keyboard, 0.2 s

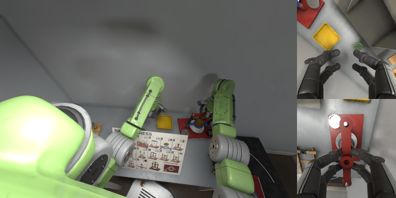R 374 654 409, 0 100 0, -2 0 100, 13, tips 18 -14 146, 18 15 146, -18 15 146, -18 -14 146. L 30 616 393, 0 100 0, -76 0 -65, 29, tips 18 22 146, 18 -22 147, -18 -22 146, -18 22 147. Base. Head 28 50. Camera 866, 0 77 64, 100 0 0

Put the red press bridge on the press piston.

R> f5 x13
